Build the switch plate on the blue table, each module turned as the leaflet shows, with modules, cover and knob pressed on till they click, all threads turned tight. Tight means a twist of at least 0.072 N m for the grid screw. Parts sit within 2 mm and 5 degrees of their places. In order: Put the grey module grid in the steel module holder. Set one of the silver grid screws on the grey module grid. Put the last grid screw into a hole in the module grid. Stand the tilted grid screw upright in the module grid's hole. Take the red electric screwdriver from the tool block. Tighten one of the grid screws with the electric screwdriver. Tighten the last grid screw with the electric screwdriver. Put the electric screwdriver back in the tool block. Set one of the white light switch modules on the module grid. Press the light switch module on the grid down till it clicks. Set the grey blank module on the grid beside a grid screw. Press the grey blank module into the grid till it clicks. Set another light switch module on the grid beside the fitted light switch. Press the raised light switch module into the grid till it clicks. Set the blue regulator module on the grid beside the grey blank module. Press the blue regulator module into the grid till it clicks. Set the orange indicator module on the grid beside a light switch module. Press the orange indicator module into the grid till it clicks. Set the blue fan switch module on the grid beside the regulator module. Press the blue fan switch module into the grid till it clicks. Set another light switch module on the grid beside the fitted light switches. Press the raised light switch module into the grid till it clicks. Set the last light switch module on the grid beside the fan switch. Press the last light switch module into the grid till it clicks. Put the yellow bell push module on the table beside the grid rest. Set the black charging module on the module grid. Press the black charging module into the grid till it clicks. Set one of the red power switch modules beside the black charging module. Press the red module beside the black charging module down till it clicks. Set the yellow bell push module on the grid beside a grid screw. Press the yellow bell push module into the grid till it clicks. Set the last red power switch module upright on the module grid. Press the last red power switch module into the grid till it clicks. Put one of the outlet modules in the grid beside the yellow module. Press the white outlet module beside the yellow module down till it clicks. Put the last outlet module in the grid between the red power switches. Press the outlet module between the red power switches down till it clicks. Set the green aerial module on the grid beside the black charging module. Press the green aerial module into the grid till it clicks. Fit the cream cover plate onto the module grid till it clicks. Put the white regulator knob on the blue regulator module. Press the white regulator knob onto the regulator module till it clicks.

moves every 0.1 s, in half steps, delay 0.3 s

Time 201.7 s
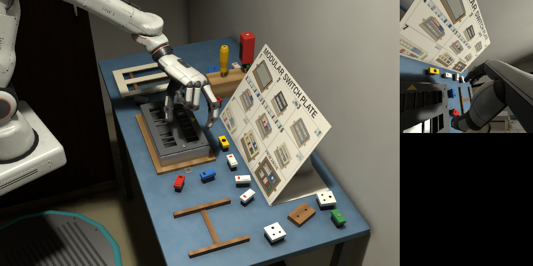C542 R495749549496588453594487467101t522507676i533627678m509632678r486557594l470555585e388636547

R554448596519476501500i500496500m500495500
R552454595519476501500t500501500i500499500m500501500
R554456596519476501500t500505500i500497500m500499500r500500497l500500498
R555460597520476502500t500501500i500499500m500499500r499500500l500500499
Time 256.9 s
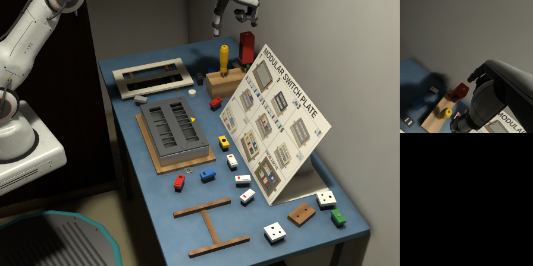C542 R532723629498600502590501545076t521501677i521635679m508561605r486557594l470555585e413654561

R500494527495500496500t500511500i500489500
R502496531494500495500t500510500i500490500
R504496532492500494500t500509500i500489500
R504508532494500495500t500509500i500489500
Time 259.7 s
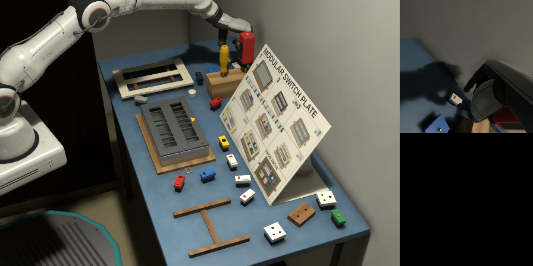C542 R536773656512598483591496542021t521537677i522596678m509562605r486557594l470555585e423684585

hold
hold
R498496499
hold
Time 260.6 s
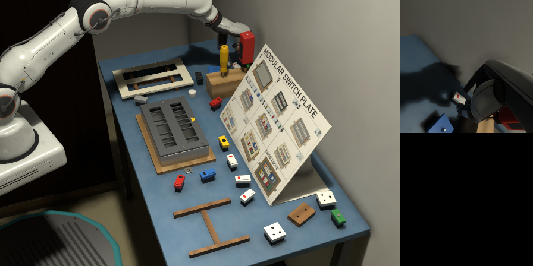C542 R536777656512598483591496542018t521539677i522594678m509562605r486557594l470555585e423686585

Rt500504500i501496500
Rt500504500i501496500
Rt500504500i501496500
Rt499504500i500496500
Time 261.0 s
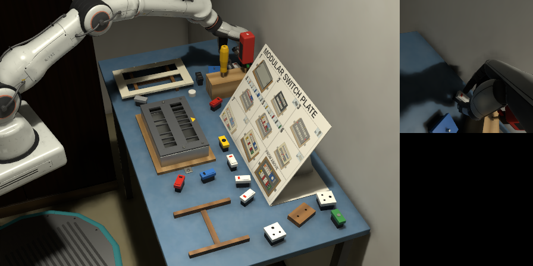C542 R536781656512598483591496542010t522544677i522590678m508562605r486557594l470555585e424687585

Rt500501500i500499500
R498488499t501509497i501491497m500500498r500500498l500500498
R498468499t502518494i502482494m500500495r500500496l500500496
R497436498t503524491i503477491m501500495r500500496l501500496
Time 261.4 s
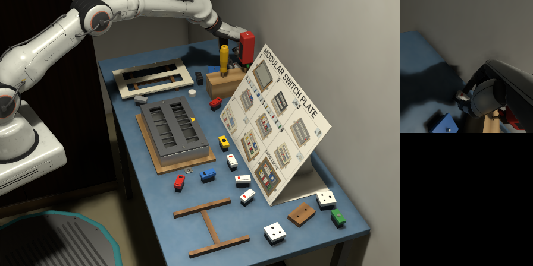C542 R536781656512598483591496542006t521548677i523587678m508562605r486557594l470555585e424687585

R494402495500502500500m501500495r500500496l501501496
R487380491500508500500t503523492i503477492m501500496r500500496l501501496
R479376485500512500500m500500496r500500496
R463382476499520502500m500500496r500501496l500501497
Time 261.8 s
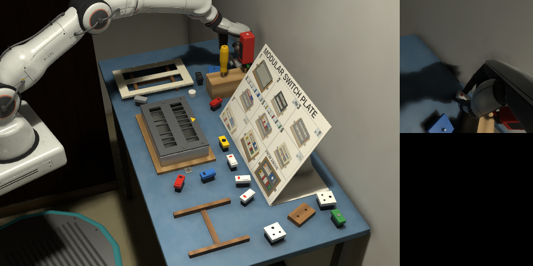C542 R536771656512598483591496542003t521549676i523586678m509562600r486557590l470555581e422681584

R446396466499532502500m500500496r500501496l500501497
R424426455499544502500m500500496r500501496l500501497
R408466443498556503500m500500496r499501496l500501497
R401500433496562502500m500501496
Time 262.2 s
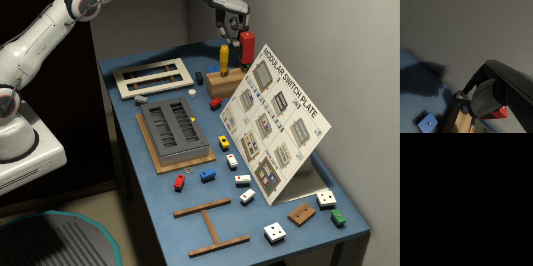C542 R530746652511598482595495530003t521549676i523585678m509562595r486557585l470557577e414667580

R402520424496566502500
R410528413495568504500m500501498r500502499l500501499
R422530406495568504500
R434532397495568504500
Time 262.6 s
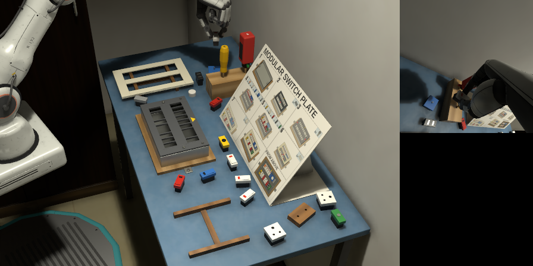C542 R510740639503598481599495489004t521549676i523585678m509563590r486558581l469558573e402655577

R445530388496566505500r499502499
R455532378495568506500
R463528377495564506500
R469532383495560504500
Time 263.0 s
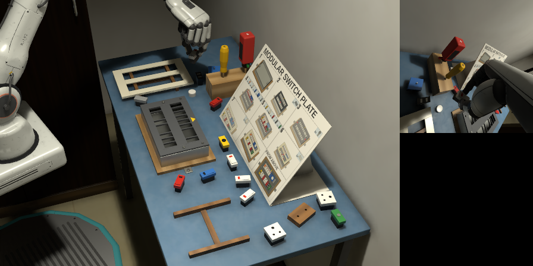C542 R493746619493598483581495442004t521549676i523585678m509564589r486560580l469559573e399651573

R472534393496556502500
R478540415496544502500
R488540452498524503500
R494532478498510503500
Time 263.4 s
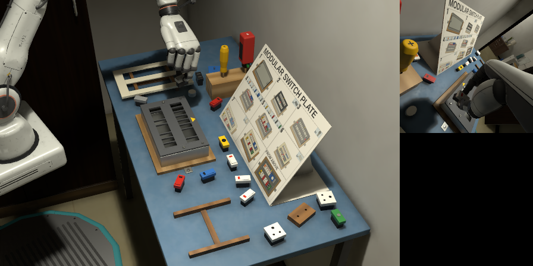C542 R485753594485598488546496412004t521549676i523585678m509564589r485561580l469559573e402649567

hold
hold
hold
R498500499
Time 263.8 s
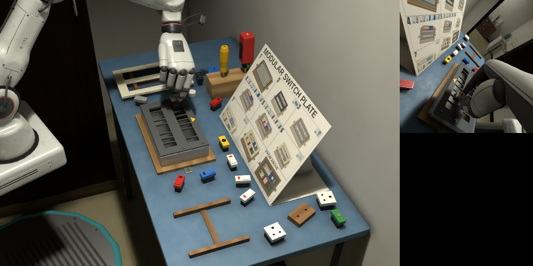C542 R483760585482598490531496405004t521549676i523585678m509564589r485561580l469559573e405651566

hold
R498500499
R500506500500504500500
R500514500502508501500
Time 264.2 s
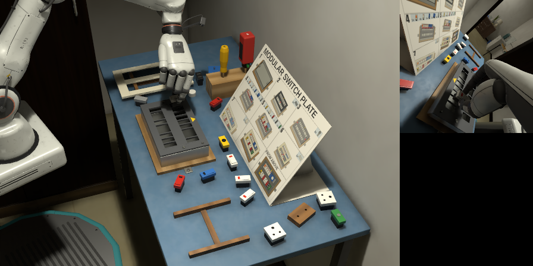C542 R483760585481598489531496405004t521549676i523585678m509564589r485561580l469559573e405651566

R500516497
R500514497501502498500
R500512497
R498512499
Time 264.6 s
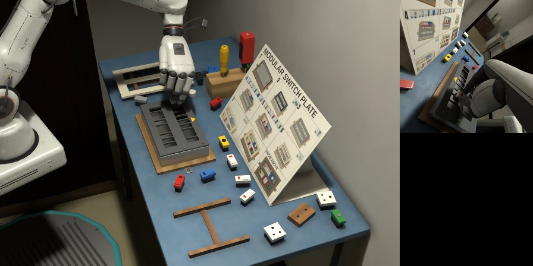C542 R483763585480598491528496404004t521549676i523585678m509564589r485561580l469559573e407652567

R498514499
R498516499
R498516499
R498512499
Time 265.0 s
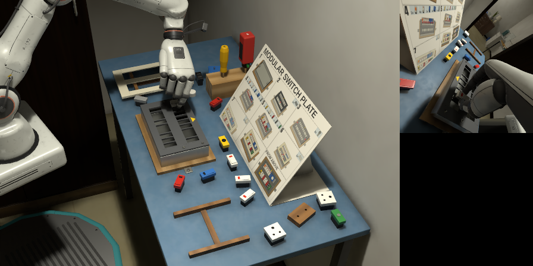C542 R483766585481598491528496404004t521549676i523585678m509564589r485561580l469559573e408653568

R498508499
hold
R496502499
hold
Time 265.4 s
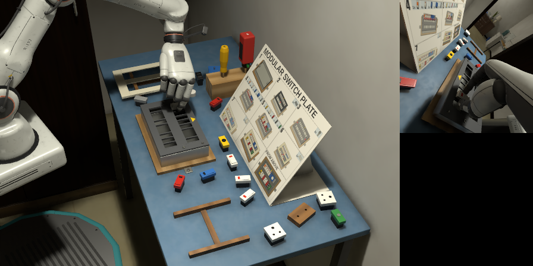C542 R483768585481598491528496404004t521549676i523585678m509564589r485561580l469559573e408654568

Rt502517495i502482494
R498500499t501506498i501494498
Rt500499500i500501500
R498498499t500499500i500501500
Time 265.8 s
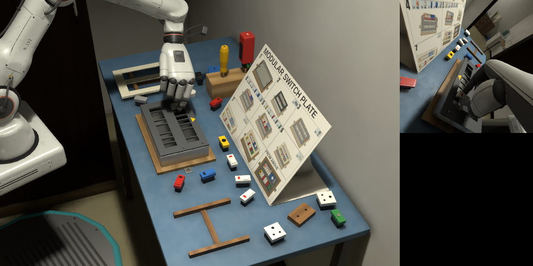C542 R483768585481598491528496404004t521549676i523586678m509564589r485561580l469559573e408654568

R498494499t500498500i500502500
R498484499t500498500i500502500
R497474500t501493500i500505500m500499502r500499502l500499502
R494472508504500501500t500491500i499508500m500500503r500500505l500500504
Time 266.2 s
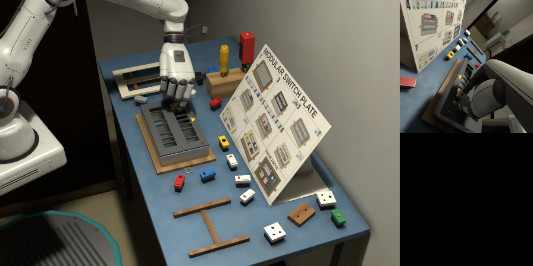C542 R483768585481598491528496404008t521547676i522588678m509564589r485561580l469559573e408654568

R493480517508498503500t500492500i499506500m500498510r500498505l500499505
R491488523511498505500m500499507r501496506l502497508
R490496527512498504500m499499510r501497506
R493508520510500503500m499500507r500498505l501499503
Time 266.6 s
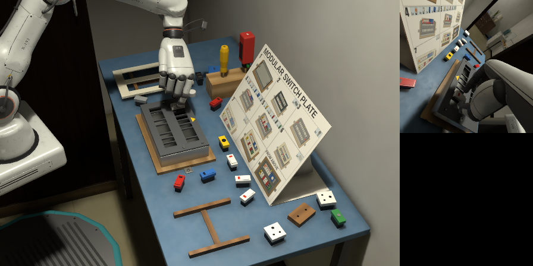C542 R482763587480598494528499404019t521539676i522595678m509563593r485560584l468559576e406652567

R496520509m500500507l500500503
R497524500502500501500r500500503
R496526499r500500503
R496526499
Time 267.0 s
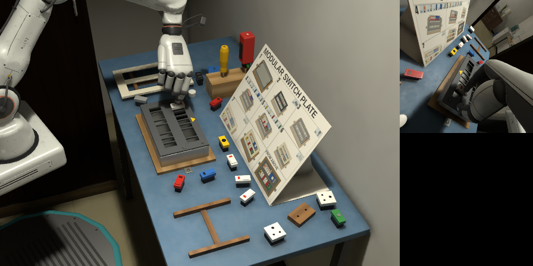C542 R481765592478598499529506404020t521537676i522595678m509561604r486556590l469556582e406652567

Ri500501501r500501502
hold
Ri500502501
R496512499t500496500i500506501
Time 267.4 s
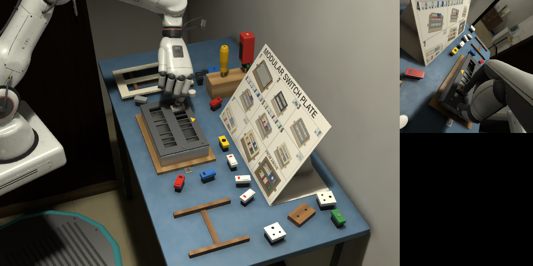C542 R481766592479598499529505404020t521537676i521595677m509561605r486557593l469556584e407653568

R496500499t501490500i501513501
R496484499t501488501i501518501
R497468498i500518500
R493456500503494500500t500496500i500505500
R475452511501478496500i500497500
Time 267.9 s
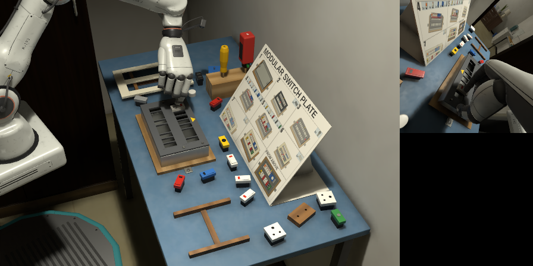C542 R481766592478598499529505404030t521531676i522602678m509562606r486557594l469556584e406652568

R450454525500460490500i500494500
R429472537501444486500
R415496542501434481500
R409528543504428481500
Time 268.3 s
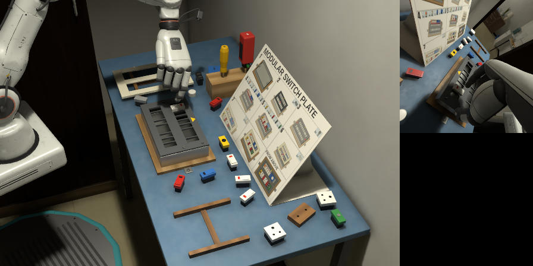C542 R477757594480598498540506409040t522525676i522611678m509562606r486557594l469556584e396645564

R411554541507428483500
R426570533509438487500
R438574527509450491500
R462562515506470495500
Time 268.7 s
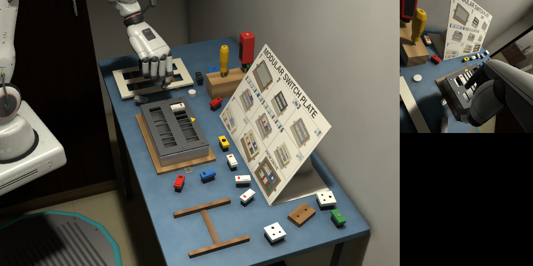C542 R460759603496600493580499440039t522525676i522608678m509562606r486557594l469556584e378636556

R481548506504486498500
R496524502
hold
hold
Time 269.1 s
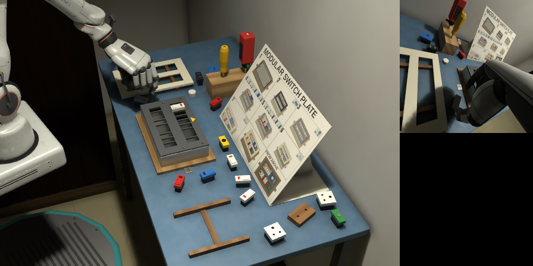C542 R449774608504600497595495468039t521525676i522608678m509562606r486557594l469556584e375635557

R500498497502500501500
hold
hold
hold
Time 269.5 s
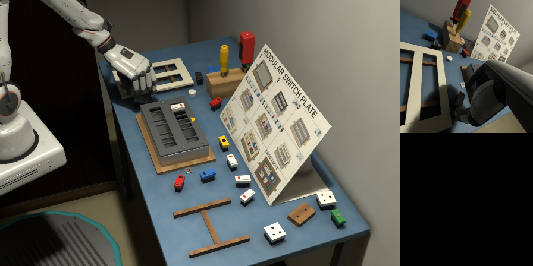C542 R449776608504600498595496469039t521525676i522608678m509562606r486557594l469556584e376635557

hold
R501500498
R503500500
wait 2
R500498497
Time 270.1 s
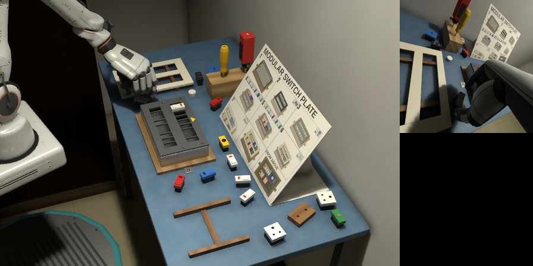C542 R449776608504600498595496469039t521525676i522608678m509562606r486557594l469556584e376636557

hold
R500506497t500504500i500495500
R500516497
R500522497t500504500i500495500
R500522497t500504500i500495500
R500514497501500498500t500504500i500495500
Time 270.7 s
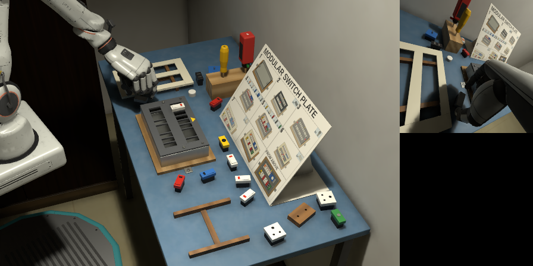C542 R449777608503600498595496469034t521527676i522605678m509562606r486557594l469556584e377636558

Rt500504500i500495500
Rt500504500i499495500
Rt500504500i499495500
Rt500504500i500494500
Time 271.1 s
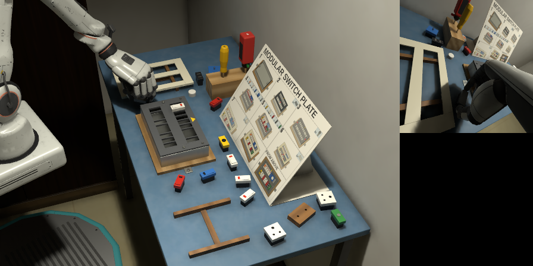C542 R449781608504600499595496469027t521532676i522599678m509562606r486557594l469556584e378637561

R501498498t500504499i501494498m499500499r500500499
R501488498t501513497i502485496m500500496r500500496l501500497
R500468497t502523494i503478493m500499495l501501496
R504438491500510500500t502525493i503477493m500500495r500500496
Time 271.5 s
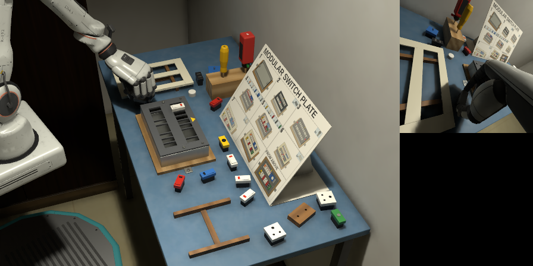C542 R449780608504600499595496469024t521533677i521596679m509561605r486557594l469556584e378637561

R512410479500524500500t502525494i503476493m500500495r500500496l501501496
R526404464500540500500m500500495r500500496
R539418447499560502500m500500496r500500496l500501497
R550438435499576502500m500500496r500501496l500501497
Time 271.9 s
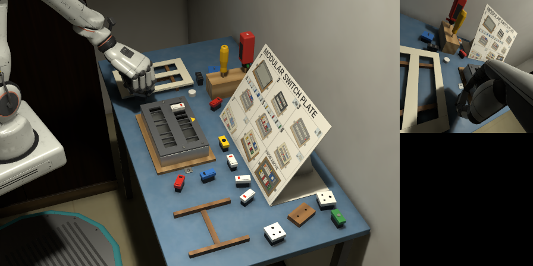C542 R451768606505600499592495461022t522535676i522595678m509562599r486557589l470557580e373634553

R552460432499580502500m500500496r499501496l500501497
R549474432499578502500m500500496r499501496l500501497
R549480432497578500500
R551484430497580500500m500501497r500501497l500501497
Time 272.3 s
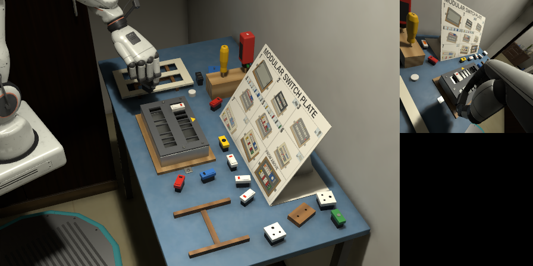C542 R461754594503600498561496421022t522535676i521595678m509561594r486558584l470558576e377635553

R553488430497582500500
R551494430497580500500m500502498r500502498
R552500429497580500500
R551504430499578502500
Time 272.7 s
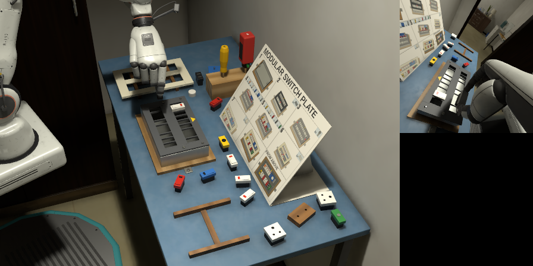C542 R471750579501600496506496400022t522535676i521595678m509562590r486559580l469560572e391640558

R552510429499578502500
R549514429500578500500
R550516428498580499500
R548518431500574500500
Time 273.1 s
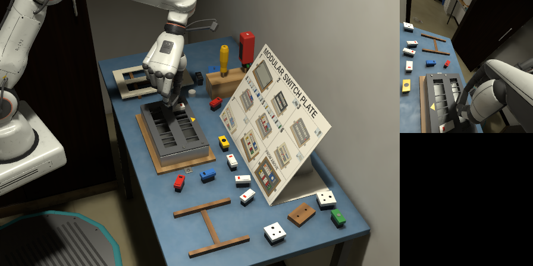C542 R482750565497600496449495414023t522535676i521595678m509564589r486560579l469560572e409650557

R544526436500570500500
R532532452500554500500
R518536471501530498500
R507528487500512497500
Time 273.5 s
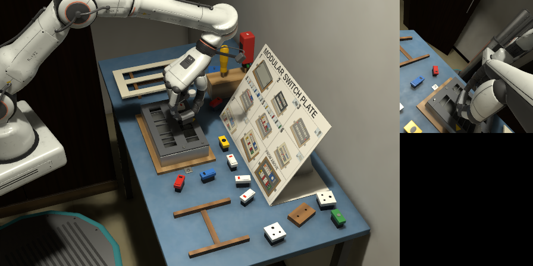C542 R493754551495600497410494456023t522535676i521595678m509564589r486560579l469560572e427663549

R501512496t501525493r499502500
hold
hold
hold
